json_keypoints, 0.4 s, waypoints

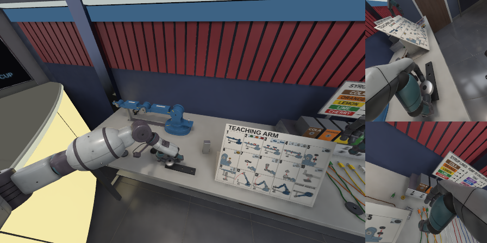R 539 -641 1112, -1 0 -100, 86 -50 -1, 54, tips 21 21 153, 30 95 154, 5 96 154. L 565 93 891, 7 1 -100, -4 100 0, 23, tips 24 -27 133, 26 -88 135, 9 -54 80. Base. Head 3 39. Camera 187 4 1482, 78 4 -63, 5 -100 0
{"right": {"points": [539.9, -641.4, 1231.7, 507.2, -622.3, 1112.0, 571.2, -659.7, 1111.5], "thumb": [21.1, 20.9, 153.0], "index": [29.5, 95.3, 154.1], "middle": [5.4, 95.5, 153.8]}, "left": {"points": [556.5, 92.3, 1011.0, 564.0, 114.5, 891.3, 565.5, 71.5, 891.2], "thumb": [24.3, -27.3, 133.4], "index": [25.6, -87.9, 134.9], "middle": [8.8, -53.7, 80.0]}, "base": [0.0, 0.0, 0.000], "head": [0.053, 0.681]}

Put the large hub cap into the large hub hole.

{"right": {"points": [539.3, -641.3, 1231.5, 506.4, -622.2, 1111.7, 570.7, -659.8, 1111.2], "thumb": [21.2, 20.5, 153.1], "middle": [5.4, 95.4, 153.7]}, "left": {"points": [544.5, 101.4, 1051.6, 587.1, 116.6, 939.5, 586.1, 87.6, 938.9], "thumb": [25.1, -38.2, 129.8], "index": [27.2, -76.6, 131.5], "middle": [8.8, -55.7, 78.5]}, "base": [-0.1, 0.0, 0.000]}
